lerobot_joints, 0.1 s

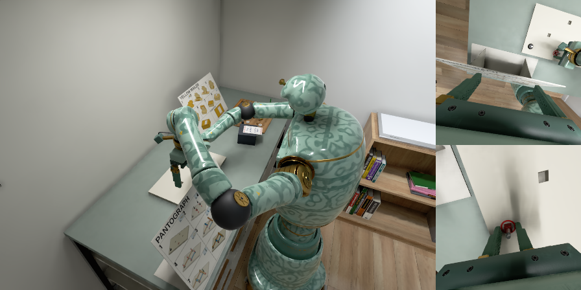R joints 94 -7 -104 62 -115 90 -47, 512 74 37, 0 0 -100, 100 -1 0, 30. L joints 153 63 -117 108 164 -129 89, 417 343 345, 0 0 -100, 0 -100 0, 110. Torso joints 275. Base. Camera 80 831 937, 33 -71 -63, -91 -42 1
{"right_j1.pos": 94.5, "right_j2.pos": -6.6, "right_j3.pos": -103.8, "right_j4.pos": 62.4, "right_j5.pos": -115.4, "right_j6.pos": 90.3, "right_j7.pos": -46.5, "right_grip.pos": 27, "left_j1.pos": 152.6, "left_j2.pos": 63.5, "left_j3.pos": -117.0, "left_j4.pos": 107.9, "left_j5.pos": 163.7, "left_j6.pos": -129.5, "left_j7.pos": 88.8, "left_grip.pos": 100, "t1.pos": 274.9, "forward.pos": 0.0, "left.pos": 0.0, "turn_left.pos": 0.0}

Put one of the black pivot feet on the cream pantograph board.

{"right_j1.pos": 98.4, "right_j2.pos": -4.8, "right_j3.pos": -102.6, "right_j4.pos": 66.0, "right_j5.pos": -114.1, "right_j6.pos": 93.2, "right_j7.pos": -45.1, "right_grip.pos": 27, "left_j1.pos": 152.6, "left_j2.pos": 63.5, "left_j3.pos": -117.0, "left_j4.pos": 107.9, "left_j5.pos": 163.7, "left_j6.pos": -129.5, "left_j7.pos": 88.8, "left_grip.pos": 100, "t1.pos": 275.0, "forward.pos": 0.0, "left.pos": 0.0, "turn_left.pos": 0.0}
